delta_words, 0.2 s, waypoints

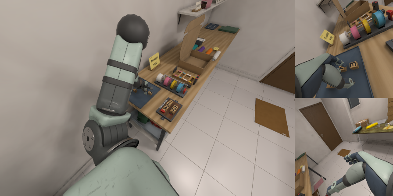R 456 237 17, 9 33 94, 95 24 -18, 81, tips 13 -10 103, 18 89 104, 3 90 105, -11 90 102. L -6 548 501, 17 98 -5, -19 -2 -98, 25, tips 13 -13 104, 13 -66 105, 5 -36 62, -8 -34 55. Base. Head 49 51. Camera 622, 0 78 62, 100 0 0

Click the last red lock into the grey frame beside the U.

R right 0 tipaway 0 L left 16 down 1 away 19 ccw 16 open 1t500500500i500500500m500499499r500500500 B500500500 E498499
